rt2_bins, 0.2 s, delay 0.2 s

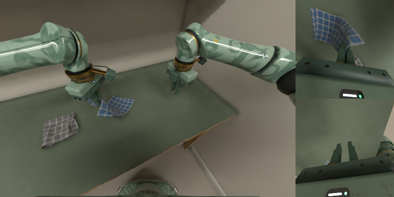R 519 -129 924, -1 1 -100, -83 -55 0, 20. L 432 191 945, -2 0 -100, -96 27 2, 3. Base. Head 0 50. Camera 194 0 1252, 64 0 -77, 0 -100 0

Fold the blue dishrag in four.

0 130 138 128 128 127 132 209 125 136 128 129 128 133 253 128 128 123 128 128
